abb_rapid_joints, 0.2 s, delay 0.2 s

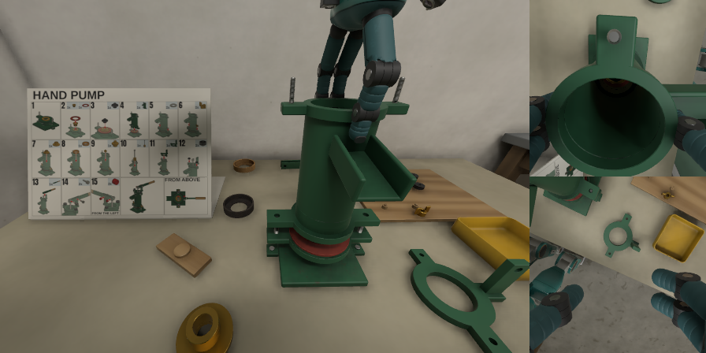R joints 108 90 -73 117 -64 98 -66, 364 -287 386, 0 1 -100, 49 -87 0, 58, tips 0 -38 145, 12 37 147, -12 37 147. L joints 104 18 -71 76 -87 93 -100, 440 -96 257, 1 0 -100, -100 -2 -1, 82, tips 0 48 146, 12 -51 147, -12 -51 147. Torso joints 480. Base. Head 0 30. Camera 200 0 309, 86 0 -50, 0 -100 0
T_ROB_R: MoveAbsJ [108.2,89.6,-72.7,116.6,-63.7,98.3,-66.0], vmax, fine, tool0;
T_ROB_R: g_MoveTo 58.1;
T_ROB_R: Set_thumb [0.0,-38.3,145.4];
T_ROB_R: Set_index [11.5,37.0,146.7];
T_ROB_R: Set_middle [-11.5,36.8,146.5];
T_ROB_L: MoveAbsJ [103.8,18.4,-71.2,76.0,-86.6,92.9,-100.0], vmax, fine, tool0;
T_ROB_L: g_MoveTo 82.0;
T_ROB_L: Set_thumb [0.0,47.9,145.6];
T_ROB_L: Set_index [11.5,-51.2,147.0];
T_ROB_L: Set_middle [-11.5,-51.3,147.0];
Set_torso [480.3];
Set_base [0.0,0.0,0.0];
Set_head [-0.1,30.1];

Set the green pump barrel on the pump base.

T_ROB_R: MoveAbsJ [108.0,89.6,-72.8,116.8,-63.7,98.2,-65.9], vmax, fine, tool0;
T_ROB_R: g_MoveTo 58.4;
T_ROB_R: Set_thumb [0.0,-38.6,145.4];
T_ROB_R: Set_index [11.5,37.3,146.7];
T_ROB_R: Set_middle [-11.5,37.1,146.5];
T_ROB_L: MoveAbsJ [103.3,18.3,-71.4,76.1,-86.7,92.5,-100.0], vmax, fine, tool0;
T_ROB_L: g_MoveTo 67.0;
T_ROB_L: Set_thumb [0.0,14.4,139.4];
T_ROB_L: Set_index [11.5,-22.0,144.5];
T_ROB_L: Set_middle [-11.5,-22.1,144.5];
Set_torso [481.3];
